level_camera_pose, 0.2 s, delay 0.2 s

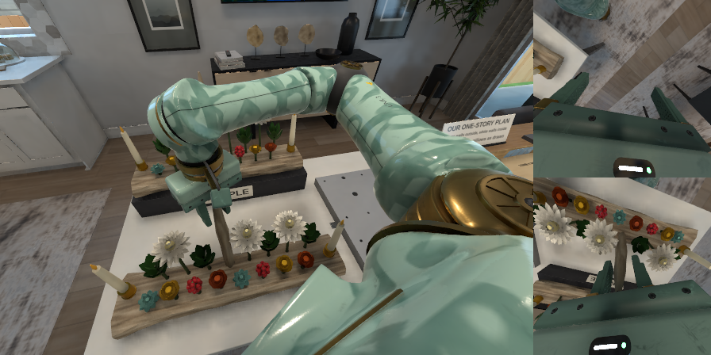R -100 338 244, 0 100 0, -73 0 -68, 34. L -500 295 -168, 0 100 0, -73 0 -68, 110. Base. Head -43 44. Camera 604, 0 70 72, 100 0 0
R475585311500600500427500432034 L375574208500600500427500432110 B500500500 E500500

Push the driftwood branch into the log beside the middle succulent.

R475578311500600500427500432034
